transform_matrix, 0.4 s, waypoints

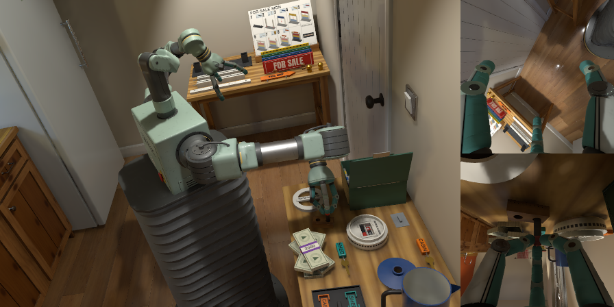R 380 -300 887, -33 -67 -67, 63 -68 37, 9, tips 0 -13 146, 11 7 145, -11 6 145. L 362 299 1164, 43 -8 -90, -75 -59 -30, 142, tips 0 82 147, 71 -41 147, -71 -41 147. Base. Camera -194 -1194 1940, 25 78 -58, 88 -44 -21
right matrix: 0.705 0.630 -0.325 0.380 0.300 -0.681 -0.668 -0.300 -0.642 0.373 -0.670 0.887; gripper: 0.009; thumb: 0.000 -0.013 0.146; index: 0.011 0.007 0.145; middle: -0.011 0.006 0.145
left matrix: 0.509 -0.748 0.426 0.362 -0.803 -0.591 -0.079 0.299 0.311 -0.301 -0.901 1.164; gripper: 0.142; thumb: 0.000 0.082 0.147; index: 0.071 -0.041 0.147; middle: -0.071 -0.041 0.147
base: 0.000 0.000 0.000

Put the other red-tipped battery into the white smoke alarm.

right matrix: 0.935 0.284 -0.211 0.364 0.141 -0.846 -0.515 -0.311 -0.325 0.452 -0.831 0.963; gripper: 0.000; thumb: 0.000 -0.002 0.141; index: -0.003 -0.001 0.137; middle: 0.001 -0.001 0.138
left matrix: 0.509 -0.748 0.426 0.361 -0.803 -0.591 -0.078 0.299 0.310 -0.303 -0.901 1.164
